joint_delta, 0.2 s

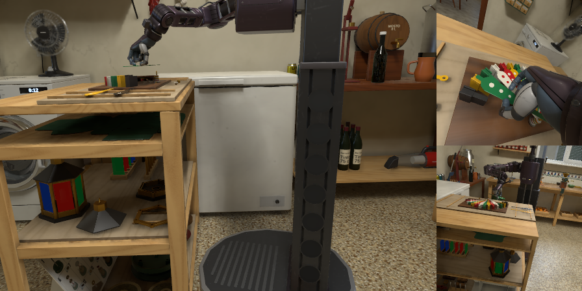R joints 75 49 -86 115 42 -74 91, 524 -131 920, 5 19 -98, 96 -26 0, 12, tips 14 21 91, 14 55 92, 6 36 59, -8 34 52, -18 33 47. Torso joints 654. Base. Camera -64 952 944, 25 -93 -27, -97 -25 -2

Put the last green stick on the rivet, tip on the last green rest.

R539463445428498488587497t500502499i500497499m500500500r500500500l500500500 B500500500
